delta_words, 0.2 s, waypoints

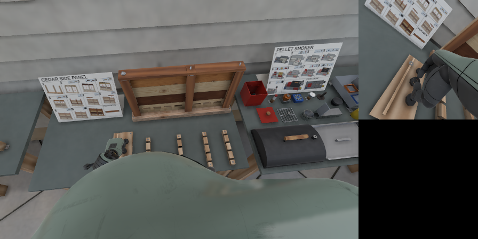R -340 927 324, -1 100 2, -10 -3 99, 6, tips 22 38 128, 24 73 131, 8 53 81, -13 49 72. Base. Head -24 60. Camera 1688, 0 87 50, 100 0 0

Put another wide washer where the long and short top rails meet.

R right 32 up 35 away 23 close 6t500503499i501496498m500500500r500500500 B500500500
